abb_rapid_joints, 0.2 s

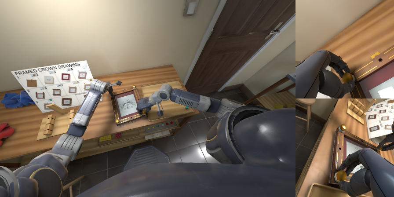R joints 55 53 -104 103 68 -54 -29, 383 -56 853, 0 0 -100, 23 97 0, 17, tips 10 32 124, 25 66 126, 5 61 125, -10 43 55, -22 42 51. L joints 28 38 -56 78 10 -69 37, 599 157 854, 0 0 -100, -99 -11 0, 18, tips 21 -29 124, 23 -65 126, 4 -61 125, -10 -43 56, -22 -42 51. Torso joints 619. Base. Head -13 57. Camera 102 -16 1467, 52 -12 -84, -22 -97 0
T_ROB_R: MoveAbsJ [55.0,53.3,-103.7,103.1,68.0,-53.6,-29.1], vmax, fine, tool0;
T_ROB_R: g_MoveTo 16.8;
T_ROB_R: Set_thumb [9.7,31.7,123.8];
T_ROB_R: Set_index [24.6,65.8,125.7];
T_ROB_R: Set_middle [5.3,61.2,125.1];
T_ROB_R: Set_ring [-10.4,42.8,55.3];
T_ROB_R: Set_little [-22.2,42.4,50.7];
T_ROB_L: MoveAbsJ [27.6,37.8,-56.4,77.8,9.7,-68.8,36.6], vmax, fine, tool0;
T_ROB_L: g_MoveTo 18.5;
T_ROB_L: Set_thumb [21.3,-29.3,124.0];
T_ROB_L: Set_index [23.0,-64.5,125.5];
T_ROB_L: Set_middle [4.4,-61.1,124.9];
T_ROB_L: Set_ring [-9.9,-43.3,55.8];
T_ROB_L: Set_little [-21.6,-41.7,51.1];
Set_torso [619.1];
Set_base [0.0,0.0,0.0];
Set_head [-13.0,57.3];

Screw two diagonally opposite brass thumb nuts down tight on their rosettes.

T_ROB_R: MoveAbsJ [55.0,53.2,-103.8,103.4,67.9,-53.6,-28.7], vmax, fine, tool0;
T_ROB_R: g_MoveTo 13.9;
T_ROB_R: Set_thumb [15.7,36.7,122.8];
T_ROB_R: Set_index [23.6,61.8,124.7];
T_ROB_R: Set_middle [6.3,59.2,124.1];
T_ROB_R: Set_ring [-10.4,39.8,66.3];
T_ROB_R: Set_little [-21.2,39.4,59.7];
T_ROB_L: MoveAbsJ [22.5,38.1,-54.0,76.2,3.0,-74.4,49.7], vmax, fine, tool0;
T_ROB_L: g_MoveTo 17.5;
T_ROB_L: Set_thumb [15.3,-33.3,123.0];
T_ROB_L: Set_index [23.0,-61.5,124.5];
T_ROB_L: Set_middle [6.4,-60.1,123.9];
T_ROB_L: Set_ring [-9.9,-40.3,65.8];
T_ROB_L: Set_little [-20.6,-38.7,59.1];
Set_head [-12.9,57.2];
